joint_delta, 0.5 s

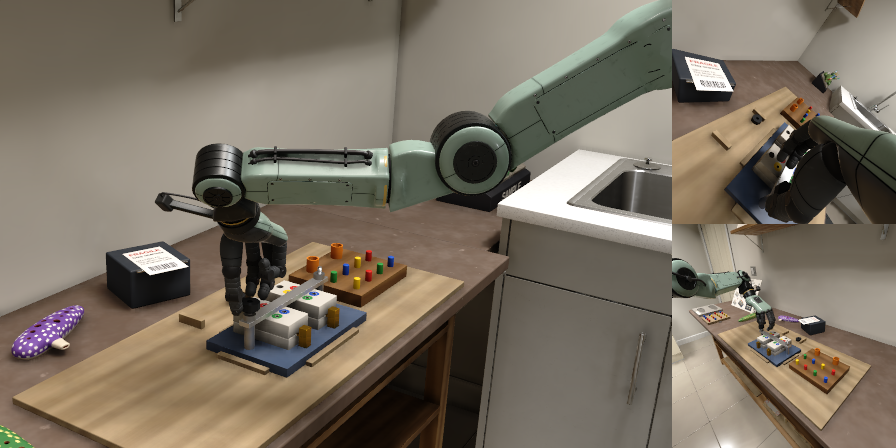R joints -51 48 40 -34 -103 110, 574 419 909, -1 0 -100, 46 -89 -1, 50, tips 18 18 149, 30 88 150, 8 87 150, -13 48 79. Torso joints 713. Base. Camera -458 1141 1477, 71 -62 -33, -64 -76 5

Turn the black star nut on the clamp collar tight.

R514373735467520288490t501510500i500500500m500500500r500500500 B500500500
